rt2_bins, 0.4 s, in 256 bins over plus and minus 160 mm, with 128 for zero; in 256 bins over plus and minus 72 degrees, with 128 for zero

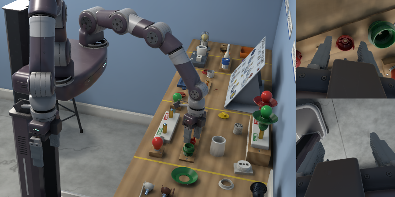R 189 -524 1067, 0 0 -100, 0 -100 0, 94. L 554 37 842, -1 0 -100, -50 -87 0, 54. Base. Camera 690 -1415 1792, -20 86 -47, 97 25 5

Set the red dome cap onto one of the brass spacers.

0 128 128 128 128 128 128 0 128 128 118 128 128 128 108 128 128 128
